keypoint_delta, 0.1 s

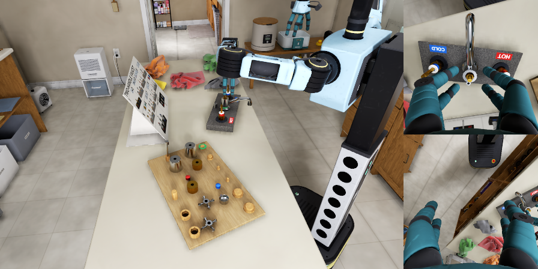R 451 399 1337, 0 100 0, -70 0 -71, 112, tips 19 -66 131, 19 66 131, -19 66 131, -19 -66 131. L 110 626 1178, 0 100 0, -13 0 -99, 40, tips 18 28 131, 19 -28 131, -19 -29 131, -19 29 131. Base. Camera 767, -2 61 80, 100 4 0

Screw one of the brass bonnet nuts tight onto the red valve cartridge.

R500500500501500500501500500 L493488480502500509499500489t500497500i500505500m500506500r500494500 B500500500
